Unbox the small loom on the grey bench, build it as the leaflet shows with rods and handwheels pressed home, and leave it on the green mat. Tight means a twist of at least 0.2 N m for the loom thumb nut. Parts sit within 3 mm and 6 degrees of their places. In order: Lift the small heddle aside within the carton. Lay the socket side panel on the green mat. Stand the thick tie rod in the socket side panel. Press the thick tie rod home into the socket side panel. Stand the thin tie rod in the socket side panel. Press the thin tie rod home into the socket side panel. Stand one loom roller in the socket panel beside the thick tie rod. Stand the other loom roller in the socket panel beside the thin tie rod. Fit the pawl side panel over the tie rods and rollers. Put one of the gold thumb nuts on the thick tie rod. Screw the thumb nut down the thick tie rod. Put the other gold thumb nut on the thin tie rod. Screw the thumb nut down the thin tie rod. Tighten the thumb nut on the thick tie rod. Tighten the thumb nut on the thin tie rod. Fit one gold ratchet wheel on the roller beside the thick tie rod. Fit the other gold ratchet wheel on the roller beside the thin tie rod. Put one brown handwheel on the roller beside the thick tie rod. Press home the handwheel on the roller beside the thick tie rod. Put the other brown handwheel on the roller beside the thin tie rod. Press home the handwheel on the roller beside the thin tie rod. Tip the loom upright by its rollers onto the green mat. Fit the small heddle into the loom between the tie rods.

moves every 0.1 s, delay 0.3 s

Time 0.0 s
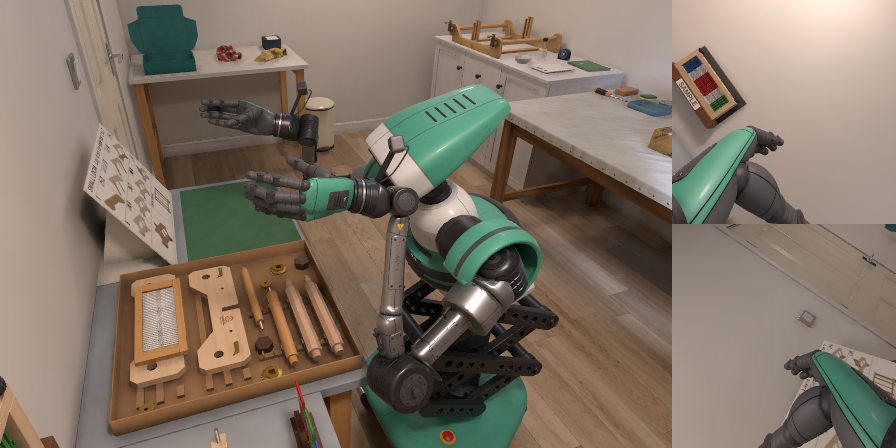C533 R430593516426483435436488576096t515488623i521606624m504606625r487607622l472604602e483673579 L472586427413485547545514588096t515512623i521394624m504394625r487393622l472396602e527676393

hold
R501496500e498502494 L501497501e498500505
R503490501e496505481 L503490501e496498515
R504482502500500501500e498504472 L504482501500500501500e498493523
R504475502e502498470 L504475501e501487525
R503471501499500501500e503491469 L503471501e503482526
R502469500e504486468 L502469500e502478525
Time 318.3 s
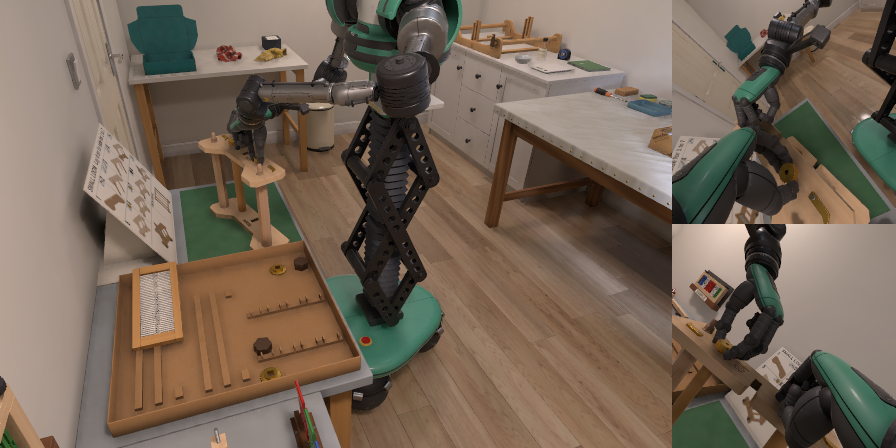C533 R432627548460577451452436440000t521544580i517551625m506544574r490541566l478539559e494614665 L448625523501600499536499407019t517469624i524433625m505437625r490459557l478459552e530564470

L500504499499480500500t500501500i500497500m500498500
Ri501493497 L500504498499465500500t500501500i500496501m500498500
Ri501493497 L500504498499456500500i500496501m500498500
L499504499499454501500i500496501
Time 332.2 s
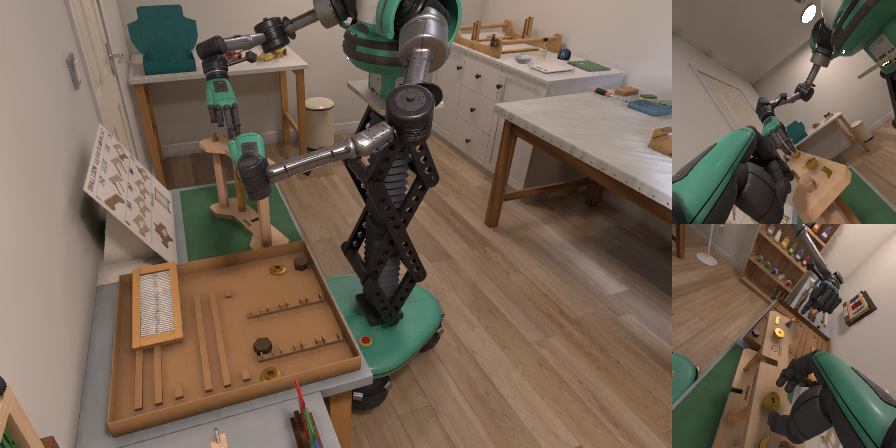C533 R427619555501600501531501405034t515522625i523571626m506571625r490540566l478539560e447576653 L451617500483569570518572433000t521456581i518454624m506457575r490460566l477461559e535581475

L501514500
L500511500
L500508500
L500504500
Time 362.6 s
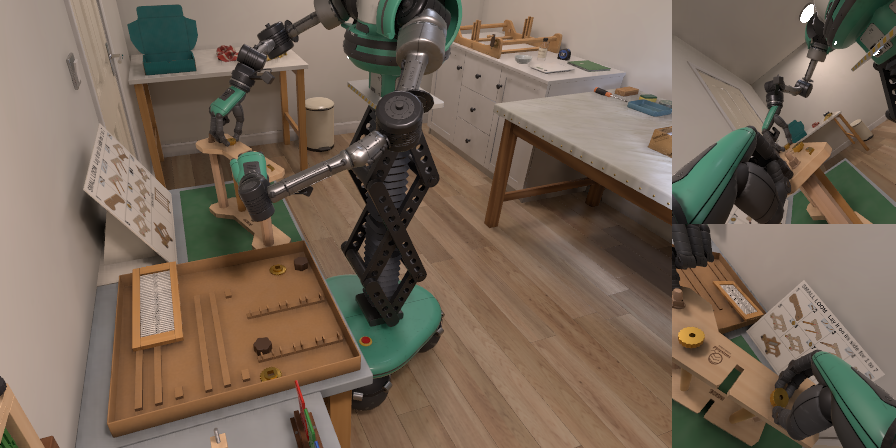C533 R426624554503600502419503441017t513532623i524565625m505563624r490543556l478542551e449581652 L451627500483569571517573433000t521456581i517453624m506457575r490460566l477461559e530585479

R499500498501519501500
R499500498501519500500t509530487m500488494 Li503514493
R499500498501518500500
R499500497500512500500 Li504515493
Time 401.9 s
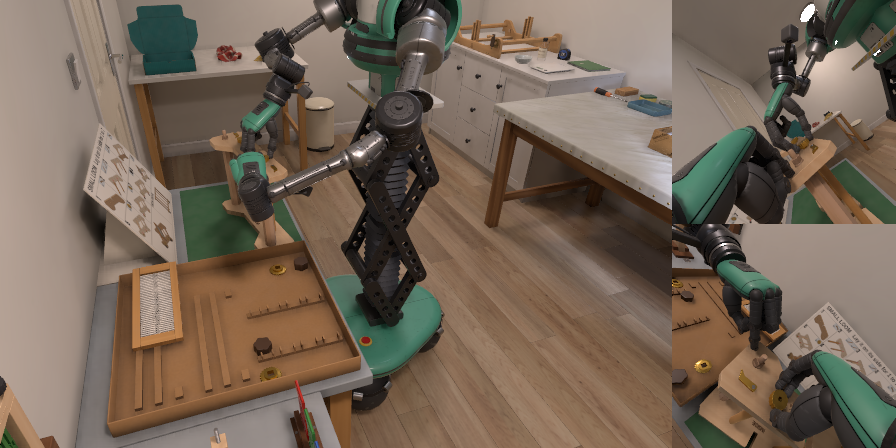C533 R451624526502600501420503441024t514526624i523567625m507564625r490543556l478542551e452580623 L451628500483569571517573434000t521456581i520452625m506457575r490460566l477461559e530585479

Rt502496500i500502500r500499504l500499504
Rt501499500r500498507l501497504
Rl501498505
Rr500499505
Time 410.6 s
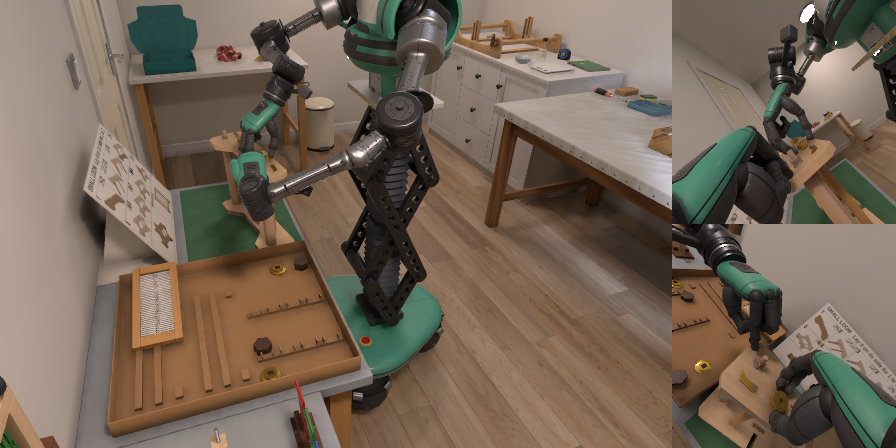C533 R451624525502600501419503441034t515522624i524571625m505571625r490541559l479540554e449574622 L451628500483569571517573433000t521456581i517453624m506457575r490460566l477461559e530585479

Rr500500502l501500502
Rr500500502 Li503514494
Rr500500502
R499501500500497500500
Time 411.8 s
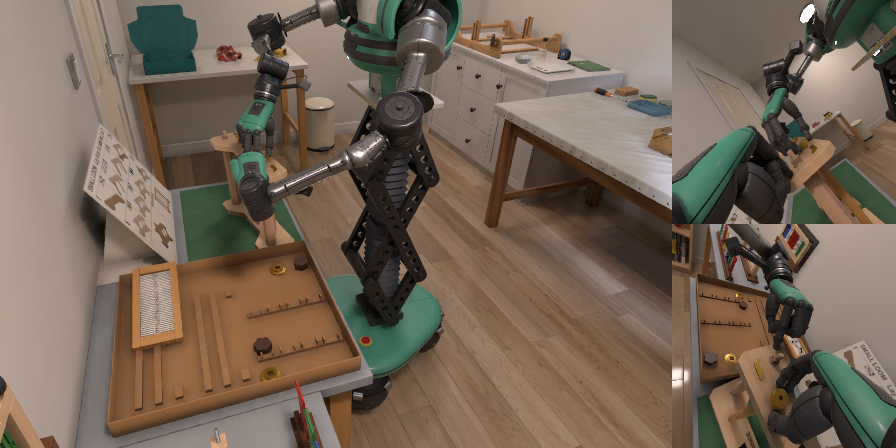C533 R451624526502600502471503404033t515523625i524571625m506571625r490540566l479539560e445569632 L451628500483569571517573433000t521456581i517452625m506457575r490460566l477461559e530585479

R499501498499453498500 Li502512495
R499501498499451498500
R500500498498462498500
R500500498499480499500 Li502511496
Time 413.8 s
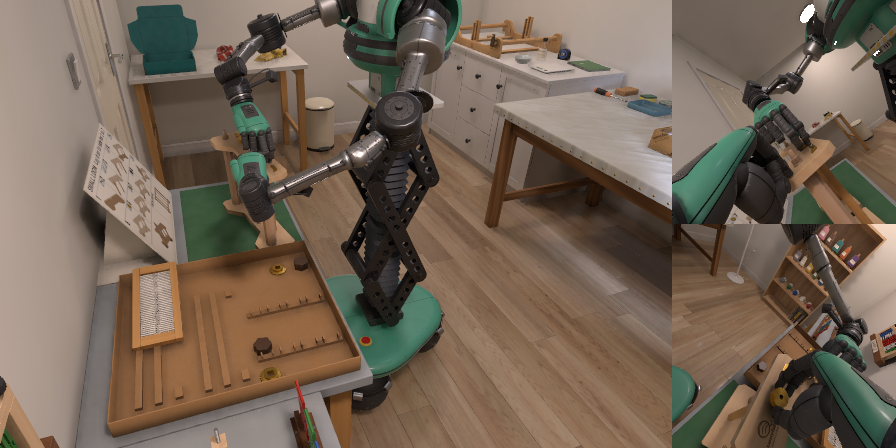C533 R451625526503600501546500411018t513531624i524565625m506563624r490540561l479539555e446569627 L451628500483569571517573434000t521456581i517451625m506457575r490460566l477461559e530585479

R499501499500518500500t506528488i497485495m500490495l500501498
R499501498500518500500t506531486i497483494m500489495
R499501498501516501500r500501499l500501499e497492503 Li503515493
R499501498501510500500 L501511500i503514494
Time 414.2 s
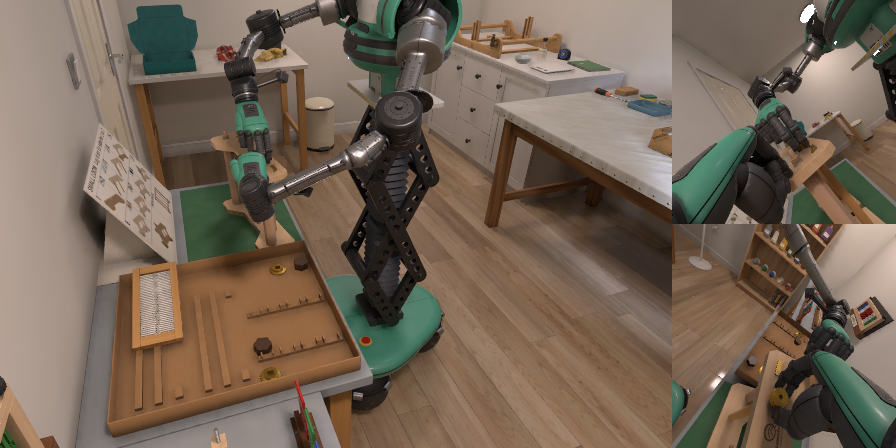C533 R451625526503600501524500403017t514532624i524565625m506563624r490541558l479540552e444567631 L451628500483569571517573434000t521456581i517452624m506457575r490460566l477461559e530585480

Rr499501499l500501499 Li503515493
hold
hold
R499501497500507501500t506530487r500502499
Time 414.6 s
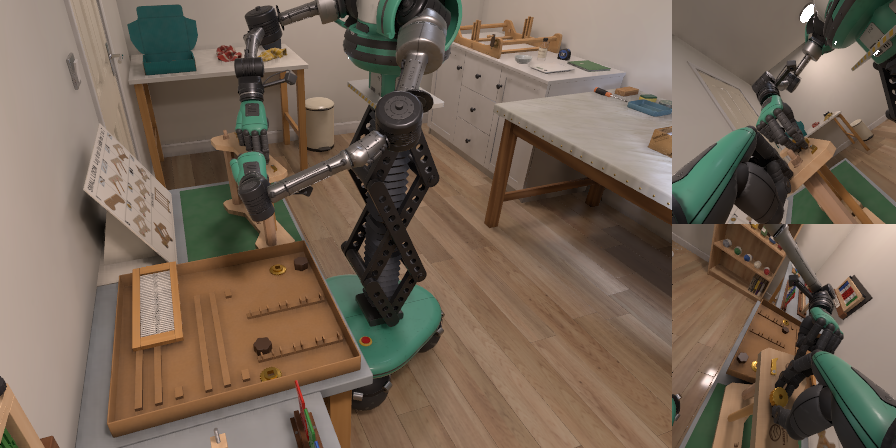C533 R451625526503600501509501400017t514532623i524565625m506563624r490541557l478541551e444565632 L451628500483569571517573433000t521456581i517452625m506457575r490460566l477461559e530585479

R500501496501515501500
R500501496501519501500
R499501496500520500500
R499501497500520500500
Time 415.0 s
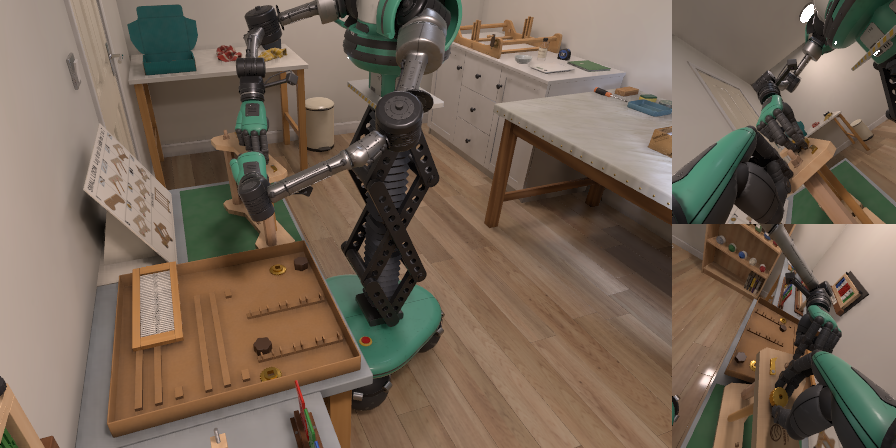C533 R451625526502600501499501400017t514532624i524565625m506562624r490543556l478542551e443565632 L451628500483569571517573433000t521456581i517453624m506457575r490460566l477461559e530585479

R499501497500521500500t507531486
R499501496501521501500 Li503514494
R499501496501521501500e502501491
R498501496501520501500
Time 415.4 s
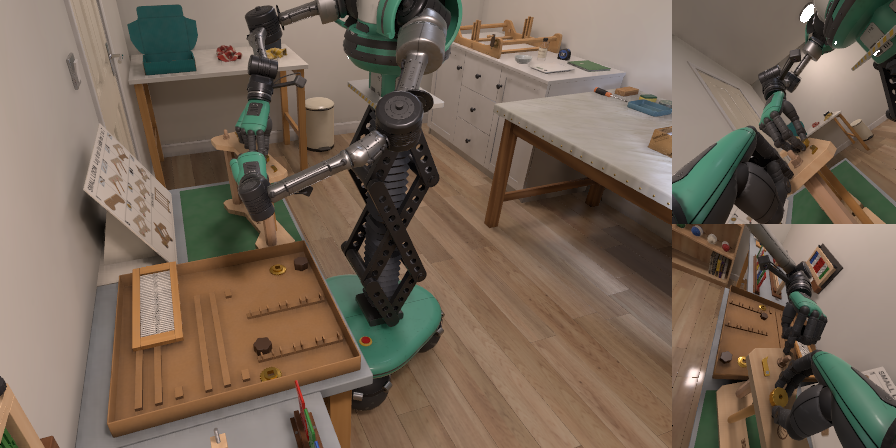C533 R451625526503600501472502404017t514532623i524565625m506562624r490543556l478542551e444566631 L451627500483569571517573433000t521456581i517453624m506457575r490460566l477461559e530585479

R498501496500520500500
R498501497500521500500
R498501497501521501500 Li503512495
R498501496501520501500t509531486
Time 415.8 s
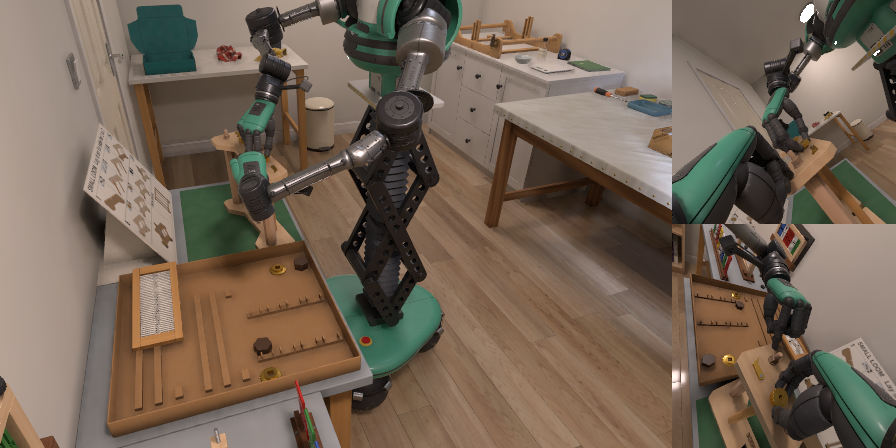C533 R452624525502600501446502416017t514531623i524565625m506562624r490543556l478542551e445567628 L451627500483569570517573433000t521456581i517454624m506457575r490460566l477461559e530585479

R498501496501521501500
R498501496500521500500e506502484 Li502511495
R498501496500519500500
R497501497501513501500
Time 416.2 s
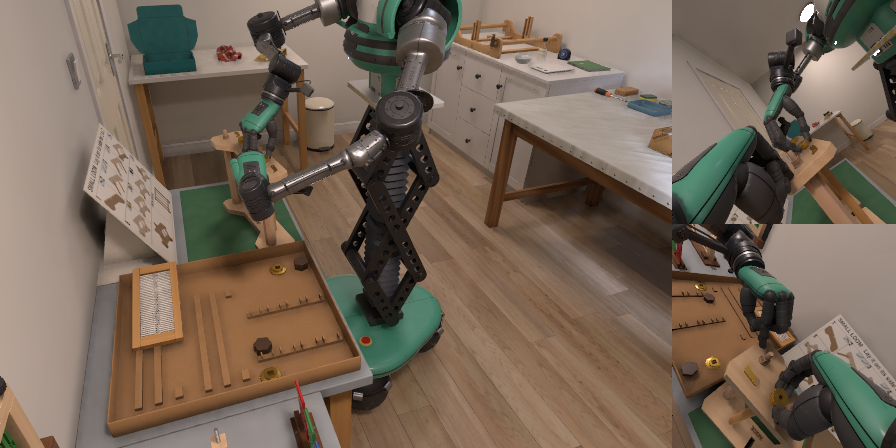C533 R452625525502600501425502434017t514531624i524565625m506562624r490543556l478542551e447569623 L451627500483569570517573433000t521456581i517454624m506457575r490460566l477461559e530585479

R498501497 Li501512495
Li500510495
R498501497500500500500
Rt509532486m499490496 Li500509496
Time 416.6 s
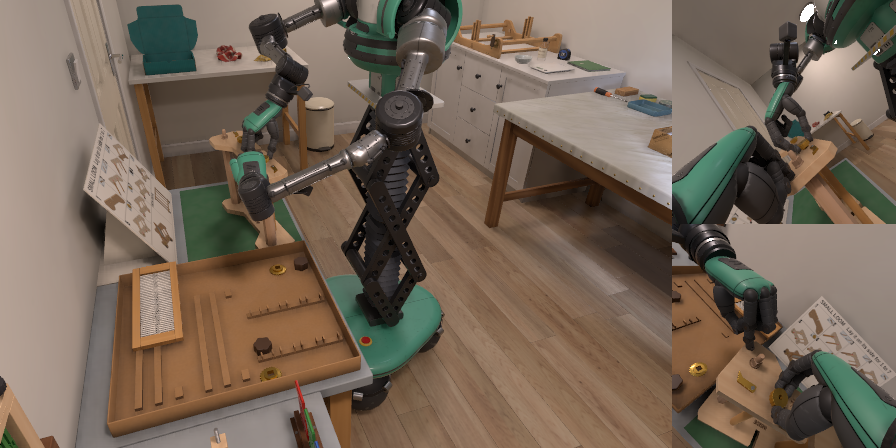C533 R452625525502600501414502449017t514531624i524565625m506562624r490543556l478542551e448569619 L451627500483569570517573433000t521457581i519455624m506457575r490460566l477461559e530585479

L502511501i499508496
hold
R497501497500499500500 Li495507496
R497501497500494500500t506532486m500493497 Li494504498
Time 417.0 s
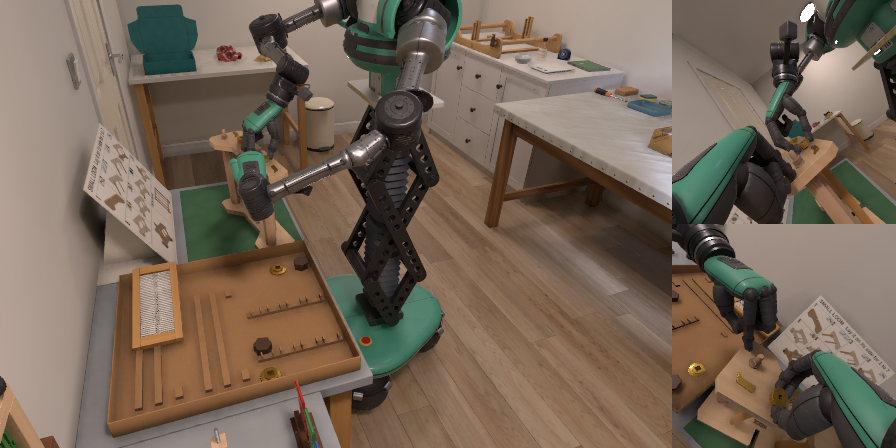C533 R452624525502600501414502449017t516531624i524565625m506561624r490543556l478542551e448570619 L450627500482569570517573433000t521457581i524457623m506457575r490460566l477461559e530585479

R497501497500490500500t504523491i498488496m500495498 L502512500i495506497
R498501497500492500500t501507498i500496499m500498499 Li495504498
Rt499499500i501500500m500501500 Li500505497
R499501497t499499500i500501500 Li500506497
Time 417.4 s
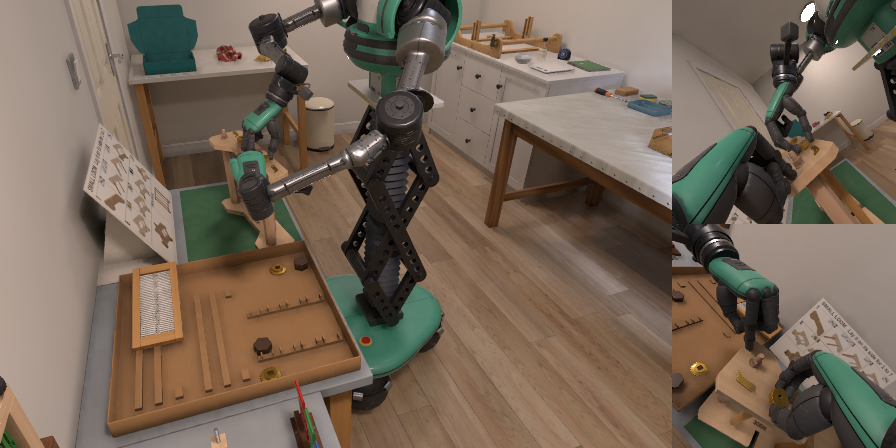C533 R452624525502600501418502443017t518531624i523566625m505561624r490543556l478542551e448569621 L451627500483569570517572433000t521457581i518455623m506457575r490460566l477461559e530585479

Rt499500500i500502500m500502500 L501510500i499505498
Rt501500500i500503500m500502500 Li499505498
Rt501495499i500506500m500507500r500499502l500499501 L501510500i498504498
Rt500495499i500504500r500498504l500499504
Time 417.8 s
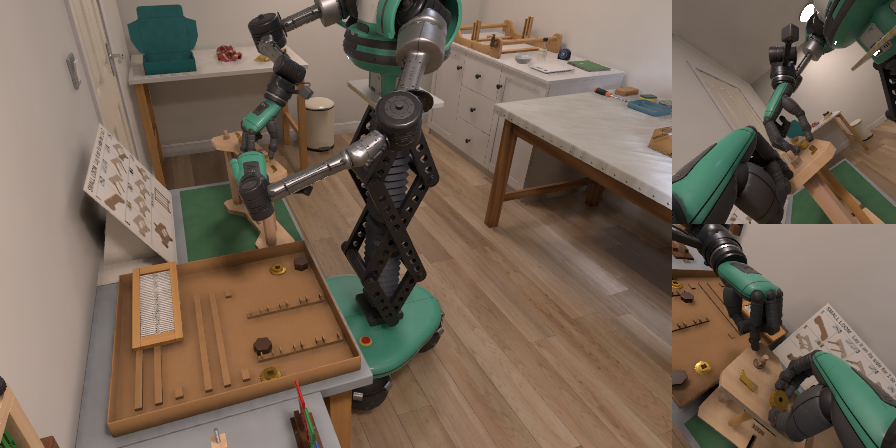C533 R452624525502600501419502441023t516526624i524567625m505563624r490543556l478542551e447569621 L451628500483569570517573433000t521457581i517452624m506457575r490460566l477461559e530585479

Ri500502500m501505501r500497505l500499503 L500510501i498505498
Rt499499500r500499506l501499505
Rt499501501
Rm500501500r500501503l500500503
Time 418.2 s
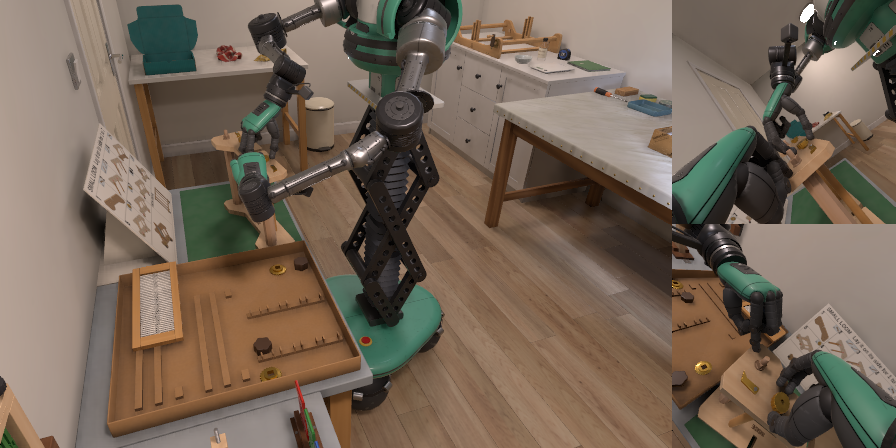C533 R452624525502600501419502441034t516521624i524571625m506570624r490541559l478541554e447569621 L451628500483569571517573433000t521456581i517450625m506457575r490460566l477461559e530585479

Rr500500502l500500502 L500510501
Rr500500502
Li499508497
Rr500499501l501500501
L501510501
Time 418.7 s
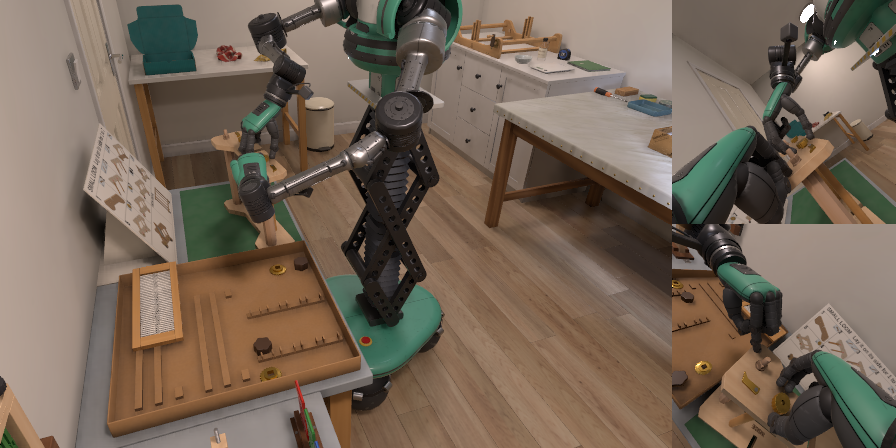C533 R452624525502600501419502441034t515522625i524571625m506571625r490541565l478540558e447569621 L451628500483569571517573433000t521456581i516448626m506457575r490460566l477461559e530585480

R498501501500496499500l500499501 Li499509497
R497502504500490499500
R496502505500476499500 L500510501i500510496
R497502504500460499500e490490526
R498502502499451499500e491488523 Li502515494
R498502501499450499500t498499500l501500500 L500510501i503518493
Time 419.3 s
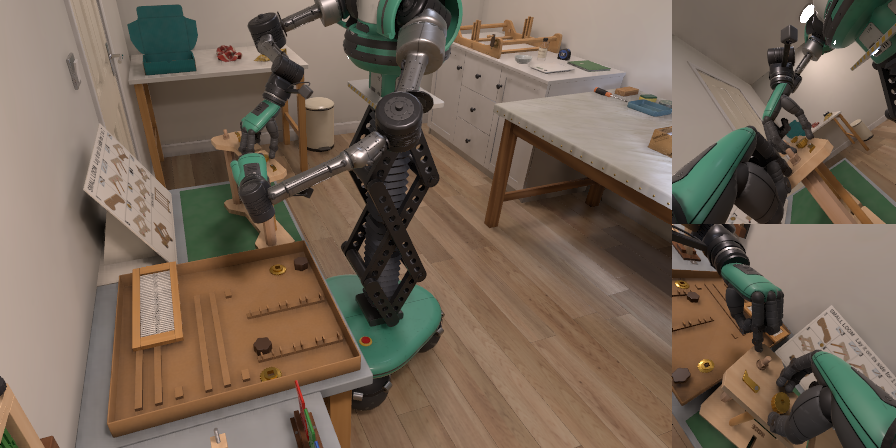C533 R451624526503600501425503433034t516523624i524571625m506571625r490540566l478539560e446569626 L451628500483569571517573434000t521456581i516446626m506457575r490460566l477461559e530586480

R498502500499452499500t498498500e495486507 Li502517494
R497502499498455499500t497498500
R497502498498457498500 Li503518494
R499502498499455498500t499499500 Li504520492
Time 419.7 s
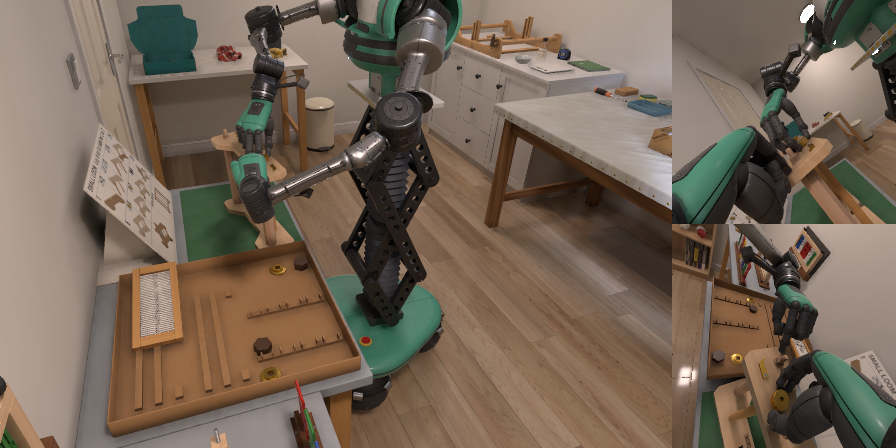C533 R451625527502600502481503402033t516524624i524571625m506571625r490540566l479539560e443563632 L451629500483568571517573434000t521456581i516446626m506457575r490460566l477461559e530586480

R499501498499452498500t499499500 Li504520493
R500501499499460498500t500499500 Li504520492
R500501499499478499500t501500500
R500501499 Li504518493
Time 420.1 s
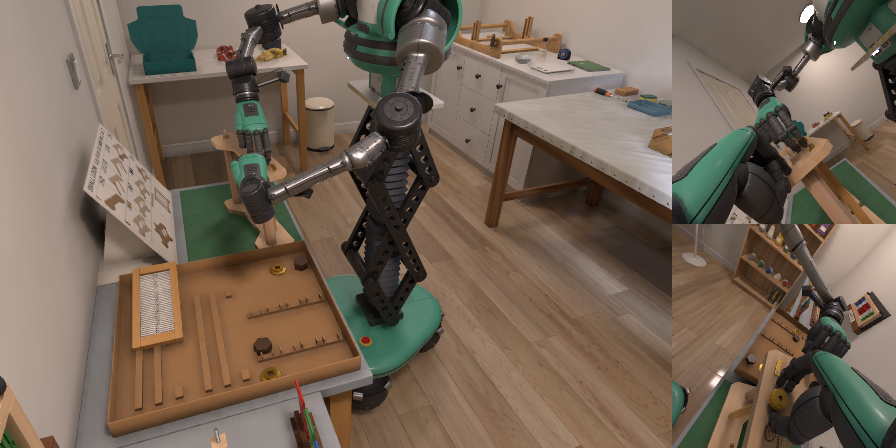C533 R451625526502600502542501409034t514522624i524571625m506571625r490540566l479539560e445566626 L451628500483568571517573434000t521456581i516446626m506457575r490460566l477461559e530586480

Li505521491
Ri500500501
Li505522491
Rt500503500i500498500m500498500 Li506522491
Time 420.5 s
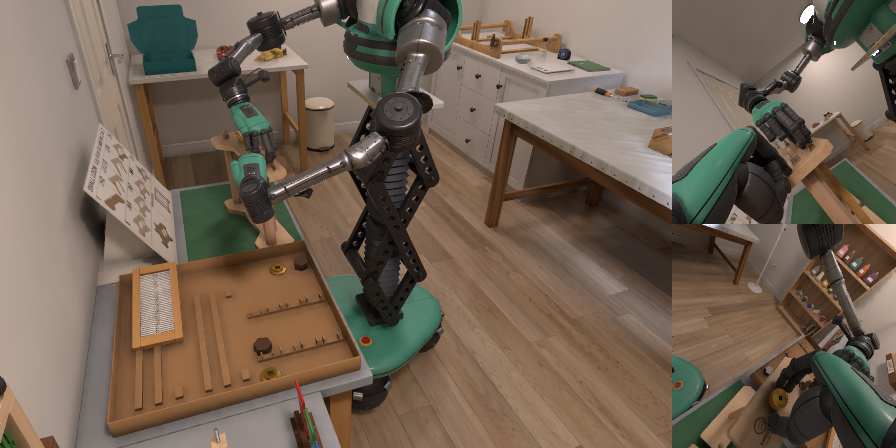C533 R451625526502600501565499424035t515522624i524571625m506571625r490540566l479539560e446568623 L451628500483568571517573434000t521456581i516447626m506457575r490460566l477461559e530586480

Rt500508500i500494500m500492500 Li505520492
Rt500511500m500490500 Li506521491
Rt500504500i500494500m500496500
R498502499501502500500t500498500i500493499 L501511499i506521490
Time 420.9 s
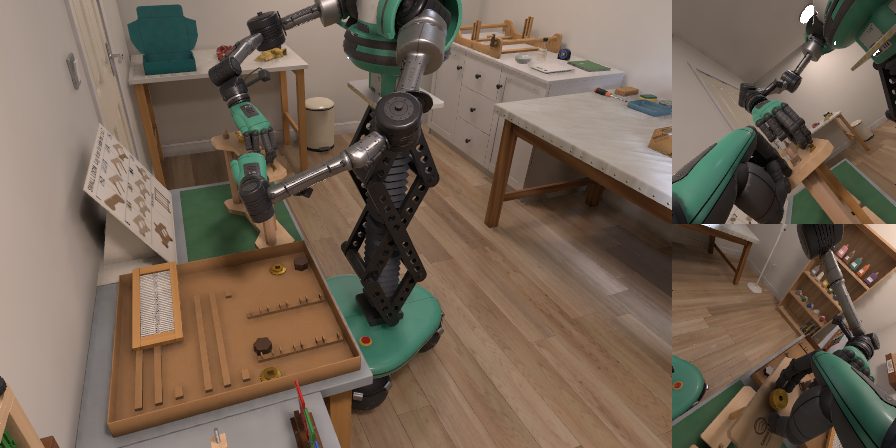C533 R451624526503600501565499424032t515523624i523570626m506570625r490540566l479539560e446568623 L451628500483568571517573434000t521456581i517449625m506457575r490460566l477461559e530586480

R498502499501507500500t501511497i499493498m500494498r500500499l500500499 L501511499i506522490
R498502499501513500500t503525491i498489496m500488495r500500497l500500497
R498502499500517500500t504535485i498484494m499485493e494493513 Li507522489
R498501499500518500500t505533486m499485493r500500497l501500497 Li507523489
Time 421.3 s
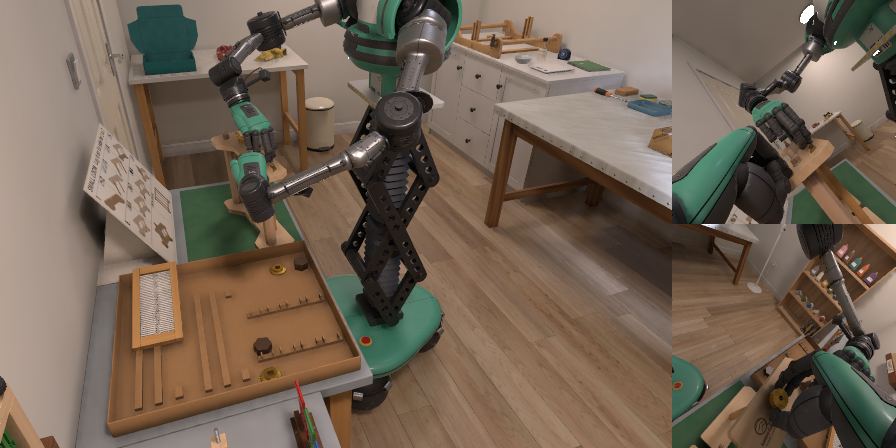C533 R451624526503600501564499423022t515527625i524565626m506564625r490540566l479539560e446568623 L451628501483568571517573434000t521456581i517450625m506457575r490460566l477461559e530586480

R498501499501518501500m499484493r500500497
R499501498501518501500t505529488i497486495m500485493r500500497l501501498 Li507522489
R499501498501517500500t506530487i496485495r500500497l500501498
R499501498500517500500t505524491i497489496m500488495r500500497l500500498 L502511499i507523489
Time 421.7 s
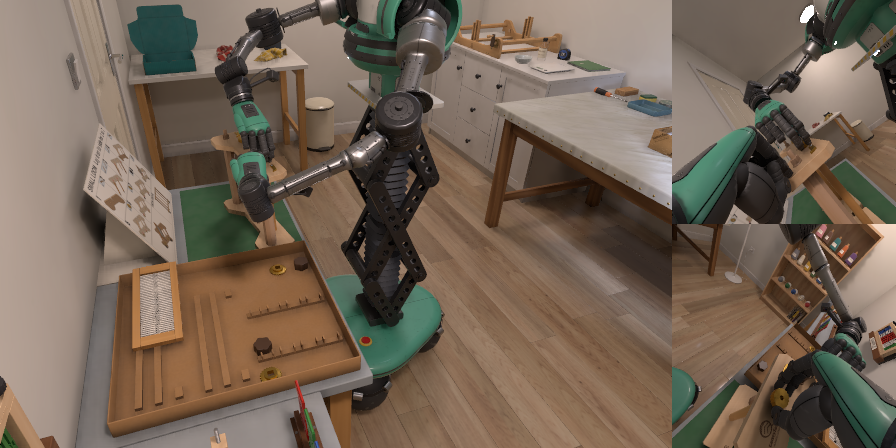C533 R451625527503600501544499410017t514531624i525564625m506563625r490540562l479539556e444565628 L451628501483568571517573434000t521456581i517451625m506457575r490460566l477461559e530586480

R499501498500517500500t505523492i497489497l500500498
R499501499501517501500m499489496r500501498l500501498 L501511499
R499501498501511500500 Li507522489
Rt503524491i498487496m499488495l500501499
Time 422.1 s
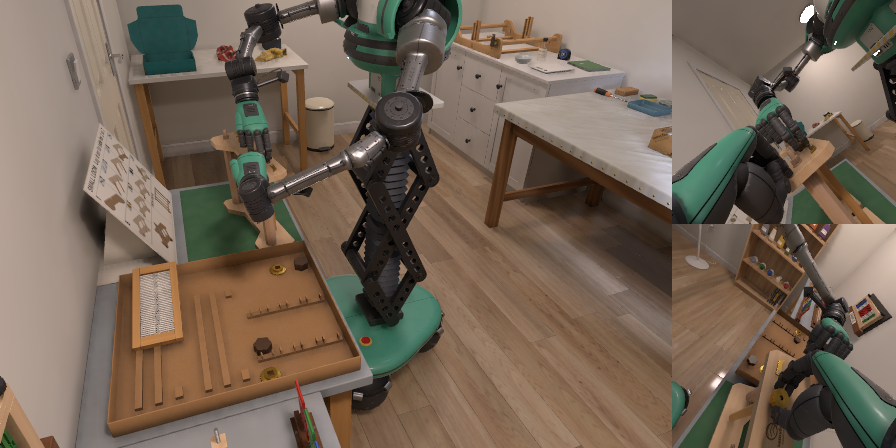C533 R451625526503600501522500402018t515531624i524564625m507563625r490540559l479540553e443562631 L451628501483568571517573434000t521456581i517452625m506457575r490460566l477461559e530586480

Rt503522492r500501499l500501499 L502511498
Rt504526490i498486495m499487494
Rt503522492i498487496m500488495r499501499
Rr499501499 Li506521489
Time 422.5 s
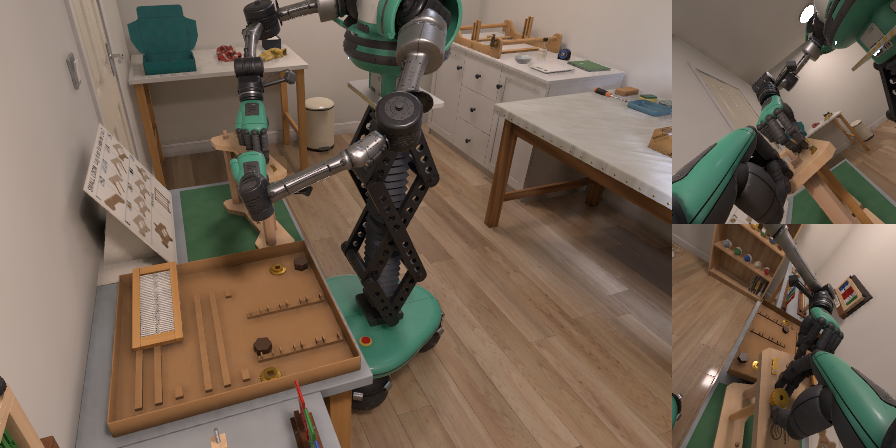C533 R451624526503600501509501400018t515531624i524565626m506563625r490541557l478541552e443561632 L451628501483568571517573434000t521456581i517453624m506457575r490460566l477461559e530586480

Rr499502499 Li506520490
R499501499
R499501499501505500500t503526490i498486495m499487494
R499502499501513501500t504529488i497484494m499485493
R499502499501518501500t504532486i497483494m499484492
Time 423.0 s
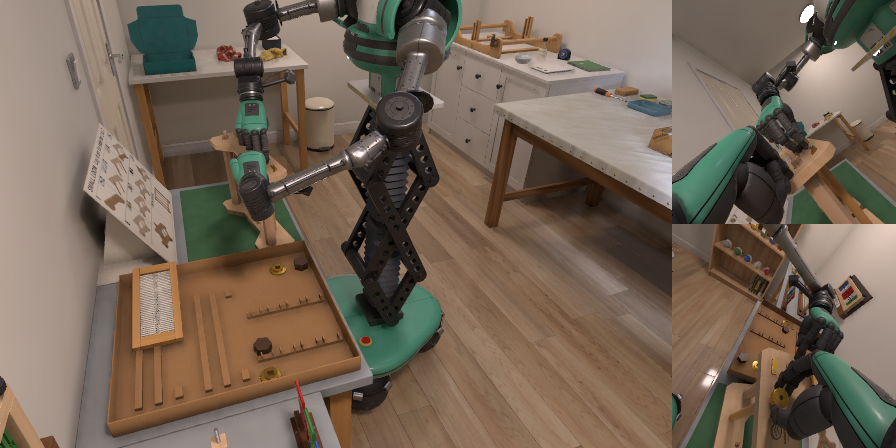C533 R451624526503600501509501400018t515531624i524565625m507563625r490543556l478542551e443561632 L451627501483568571517573434000t521456581i517453624m506457575r490460566l477461559e530586479

R499502499501520501500 Li506519490
R499501499501521501500
R499501499501521501500
R499501499500520500500
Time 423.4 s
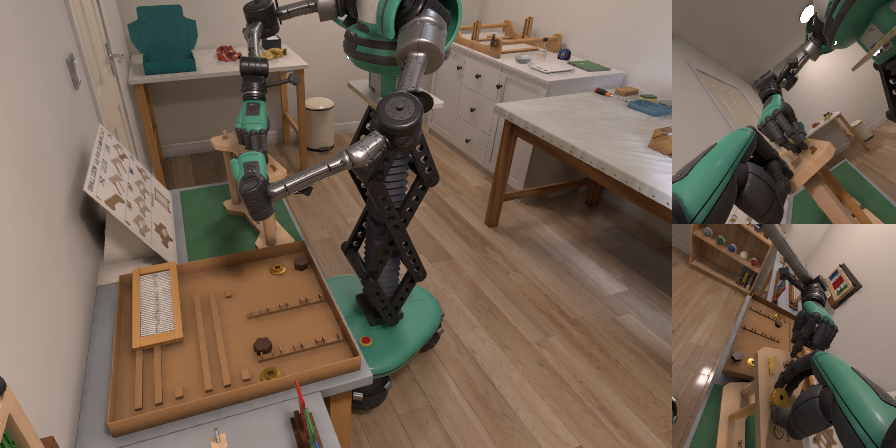C533 R451625526502600501491502400018t515531624i524564625m506563625r490543556l478542551e442560632 L451627501483569571517573434000t521456581i517453624m506457575r490460566l477461559e530586479

R499501498500520500500e502503493 Li506520490
R499501498501520500500t505528489i497485495m499486494
R499501498501520501500t505530487i497484494m499485493
R499501498501520501500t505528489i497485495m499486494
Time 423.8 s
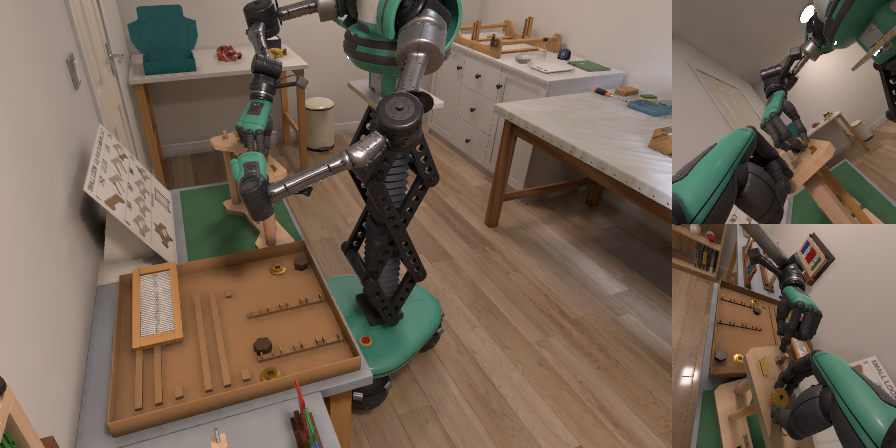C533 R451625527502600501464502407017t515531624i524564625m507563625r490543556l478542551e443562631 L451628501483568571517573434000t521456581i517453624m506457575r490460566l477461559e530586479

R499501498501520501500t503522492i498488496m499489495
R498501498501521500500e504502487
R498501498500520500500
R498501498500520501500
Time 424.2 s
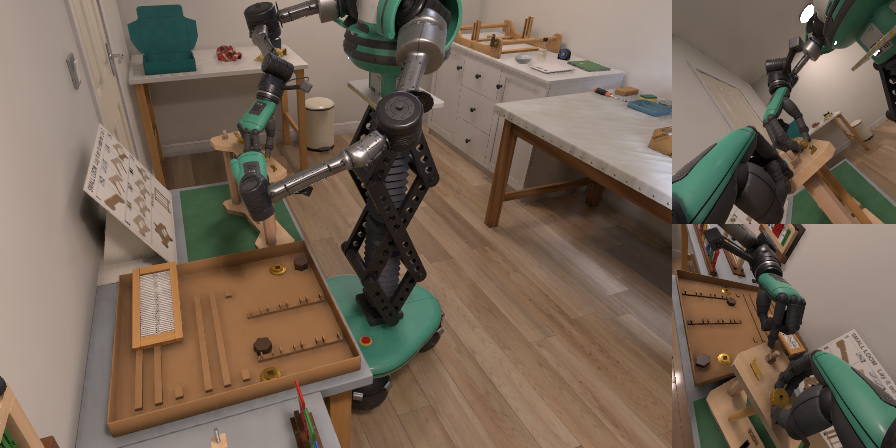C533 R451625527502600502439503421018t515531624i524564625m506563625r490543556l478542551e444563626 L451628501483569571517573434000t521456581i517452624m506457575r490460566l477461559e530585479

R499501498501520501500
R499501498501515501500t504526490i498486495m500487494
R499501498500508500500t504523492i498487496m500488495
Rt504522492i498488496
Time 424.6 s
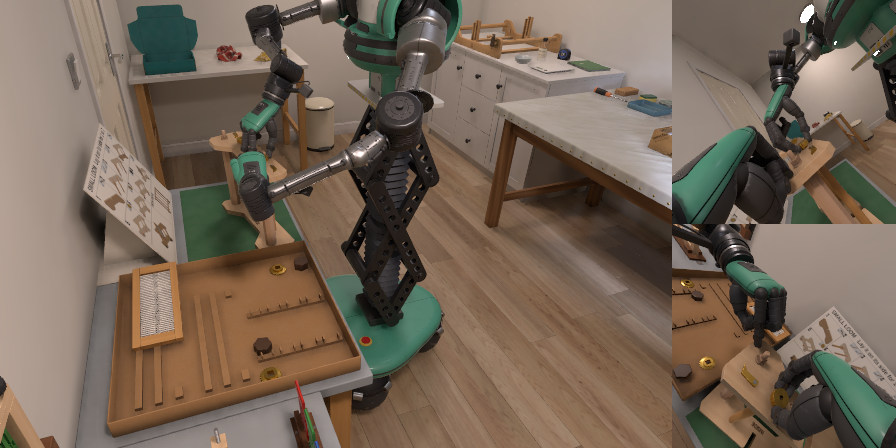C533 R451625526502600501419503441018t514531624i524564625m505563625r490543556l478542551e446565621 L451628501483569571517573434000t521456581i517453624m506457575r490460566l477461559e530585480

Rt505526490i497486495m500487494
Rt505530487i497484494m500485493
Rt506532486i497483494m499484492 Li506520490
R498501498500496500500
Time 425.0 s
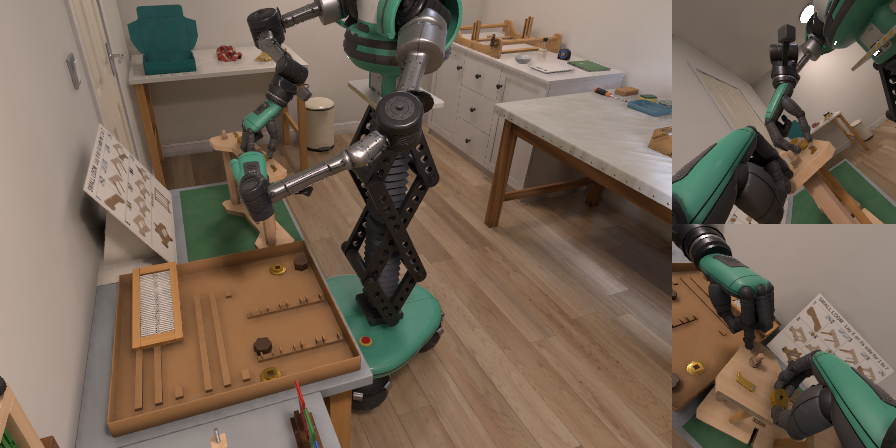C533 R451625526502600501413503450018t514531624i525564625m506563625r490543556l478542551e447565619 L451628501483569571517573434000t521456581i517453624m506457575r490460566l477461559e530585479

R498501498500491500500t505530487i497484494m499485493
R498501498500490500500t502515496i498492498m501493498
Rt499500500i500500501m501501500 Li505519491
Rt498499500i500501500
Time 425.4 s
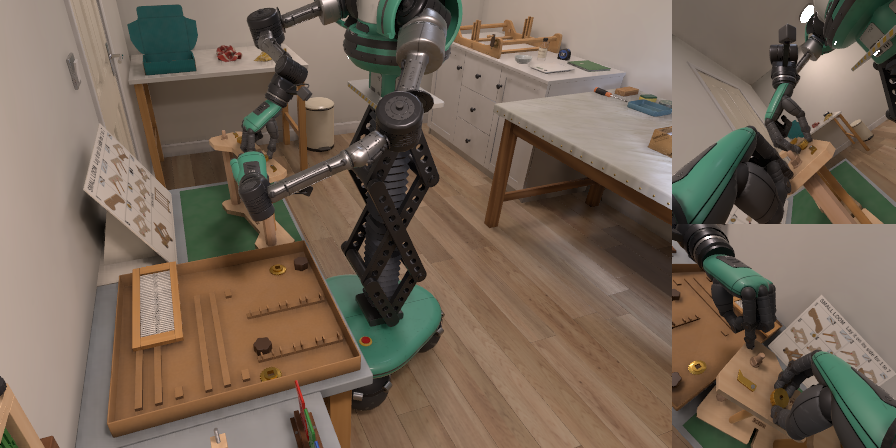C533 R451625526502600501417503445017t516531624i525564625m505562624r490543556l478542551e446565621 L451628501483569571517573434000t521456581i517453624m506457575r490460566l477461559e530585479

R499501498t499499500i500501500m500502500
Rt499499500i500502499m500502500
Rt499497500i500503500m500503500
Rt499493500i500505500m500506500r500499502l500499501 Li505518492
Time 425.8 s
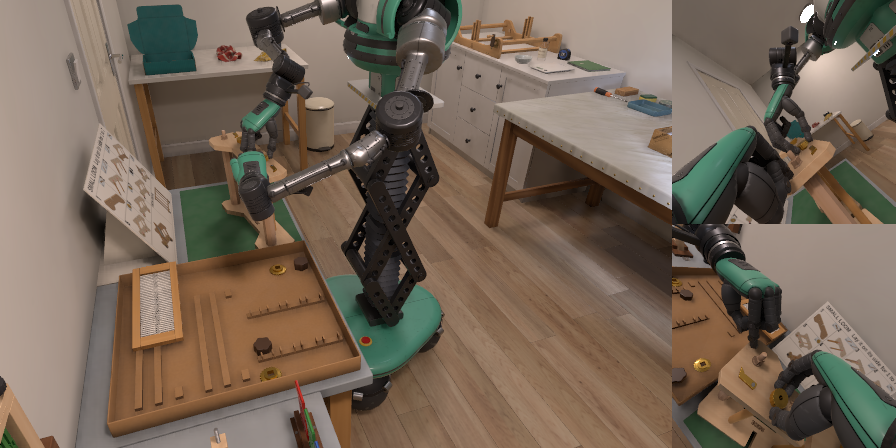C533 R451625526502600501419503441022t516529624i525566626m506564625r490543556l478542551e446565622 L451627501483569571517573434000t521456581i517453624m506457575r490460566l477461559e530585479

Rt499492500r500498506l501498505
Rt499493500i499502500r500499504l500499504
Rt500495500r501497504l500499503 Li505518491
Rt501500500r501498504l500500502 Li505518491
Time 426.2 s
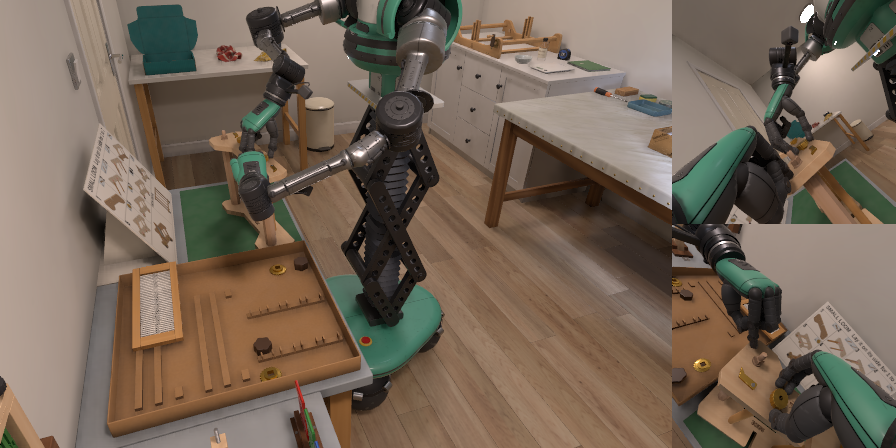C533 R451625526502600501419502441032t515523624i524571626m506570625r490542558l478540553e446565622 L451627501483569571517573434000t521456581i517454624m506457575r490460566l477461559e530585479

Rt501502500 L501511499i504517492
Rr500501503l501499504 Li504517492
Rt500502500l501499503 Li504517492
Rl500500502 Li504516492
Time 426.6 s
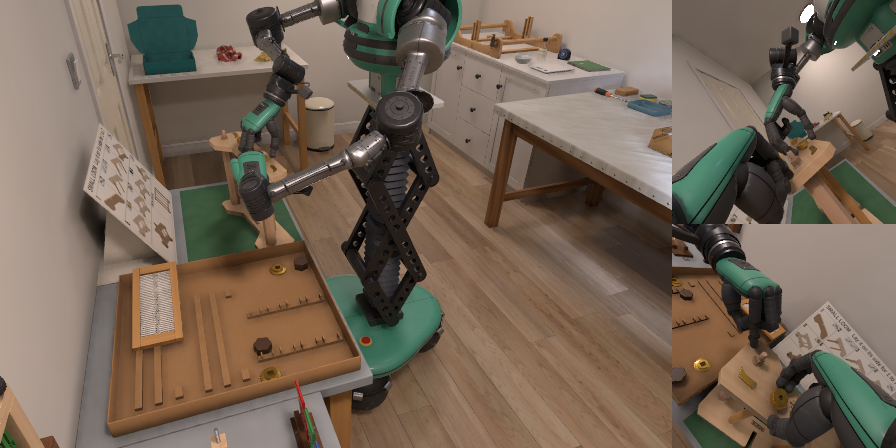C533 R451625526502600501419503441036t515521624i524571626m506571625r491539564l478540556e446565622 L451627501483569571517573434000t521456581i517453624m506457575r490460566l477461559e530585479

R498501499500496499500
R497501499501491498500e496495508
R496501499500477497500 L501510499
R497501499499461497500 Li504517492
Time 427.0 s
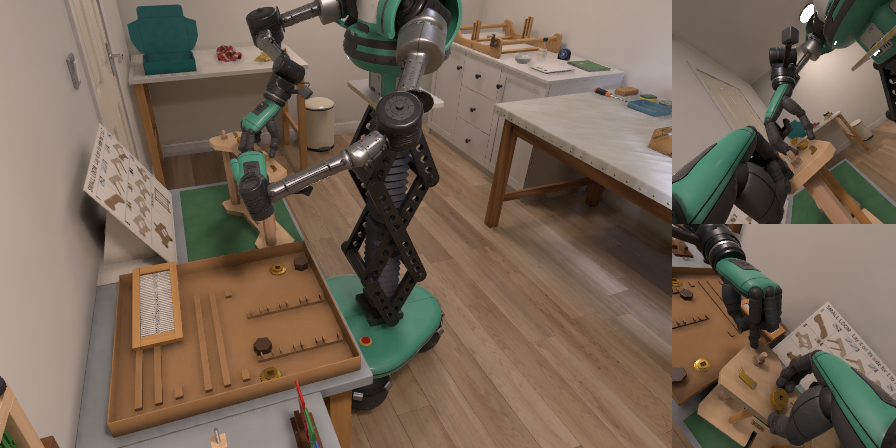C533 R451625526502600501420503440034t515522624i524571626m506571625r490540565l478539559e446565622 L451628501483569571517573433000t521456581i517453624m506457575r490460566l477461559e530585479

R498501499498452498500r500500501e492490525
R499502499498453499500e494486515
R499502499498456499500 L501511499i504518492
R499502498499458498500
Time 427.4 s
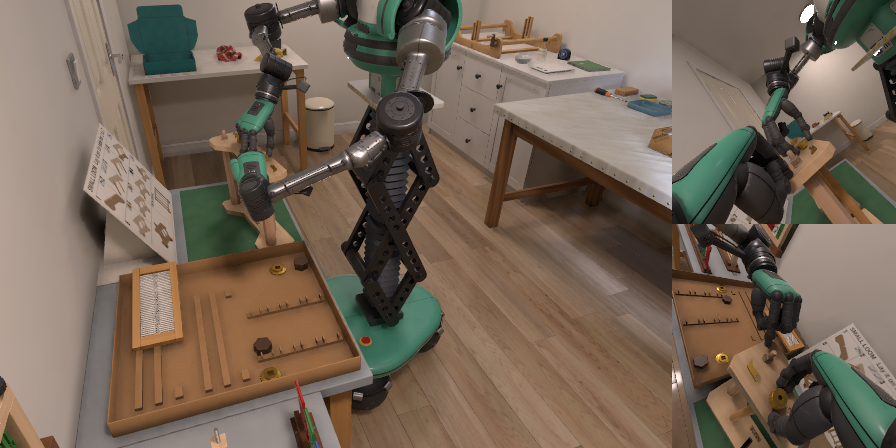C533 R451625526504600502456504410034t515522624i523571626m506571625r490540566l478539560e443562630 L451628501483569571517573433000t521456581i517453624m506457575r490460566l477461559e530585479

R499501498499459498500 Li504517492
R499501498498458498500 Li504516493
R499502498498455498500
R499501498498455498500i501500499
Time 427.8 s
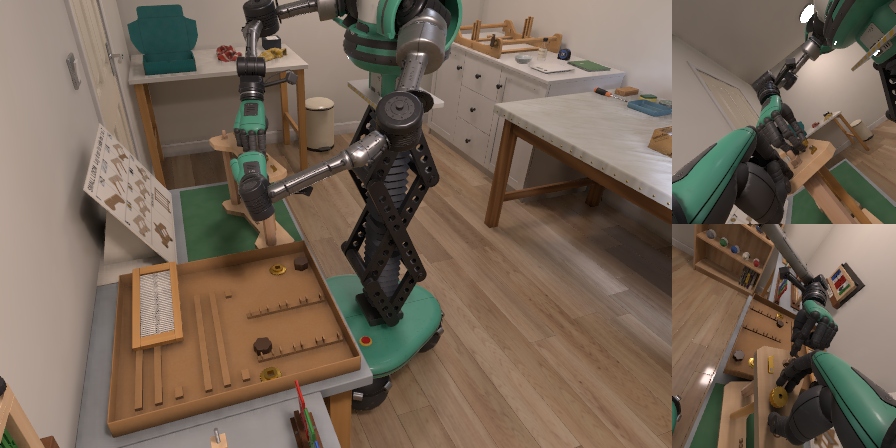C533 R451624526504600503514502401034t515522624i523571626m506571625r490540566l478539560e443561630 L451627501483569571517573434000t521456581i517453624m506457575r490460566l477461559e530585479

R500501498499470499500 Li504515493
hold
hold
Ri499500500 L501510500
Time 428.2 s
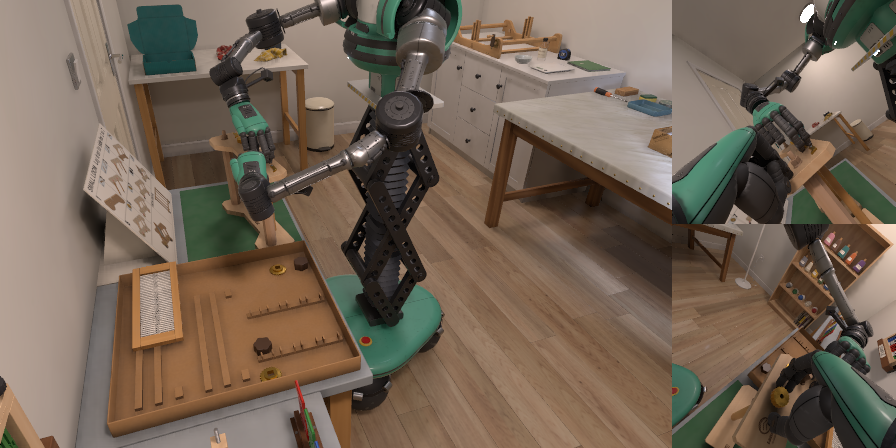C533 R451625526505600502563498423034t515522624i524571625m506571625r490540566l478539560e446567622 L451628500483569571517573434000t521456581i517453624m506457575r490460566l477461559e530585479

Li504517492
hold
R499501498i500500501 Li504517492
R499501497499500500500
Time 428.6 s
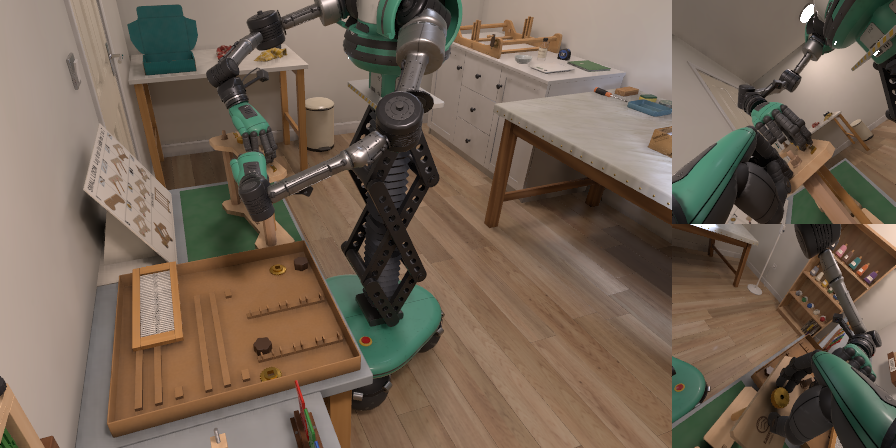C533 R451625526504600502565499424034t515523624i523571625m506571625r490540566l478539560e447567622 L451628500483569571517573434000t521456581i517452625m506457575r490460566l477461559e530585479

R499501496 Li504518492
R499501497
Li504517492
Li504516493
Ri500499500
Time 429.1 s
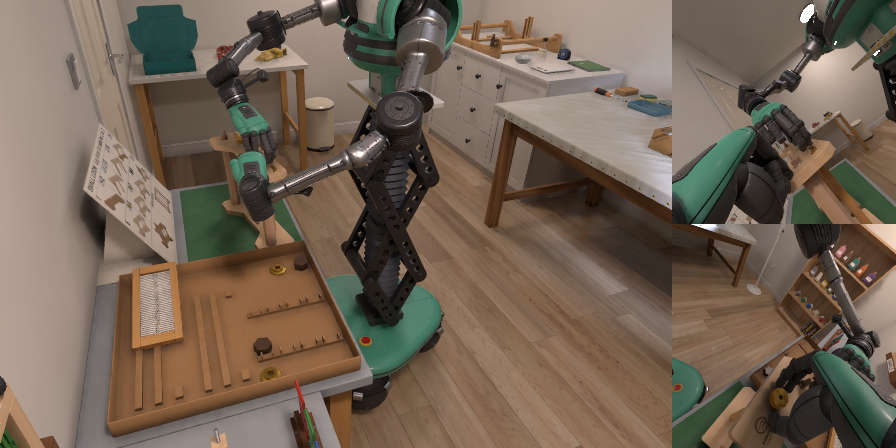C533 R451625526504600501565498424034t515523624i524571626m506571625r490540566l478539560e447567621 L451628500483569571517573434000t521456581i517453624m506457575r490460566l477461559e530585479

Rt500505500i500493500m500494500
R499501499501500500500t500511500i500489500m500489500
Rt500508499i500496499m500497499r500500499 Li503515493
Rt502519494i499491497m500493497r500500497l501500498
R499502499500504500500t503530488i498485494m500489494
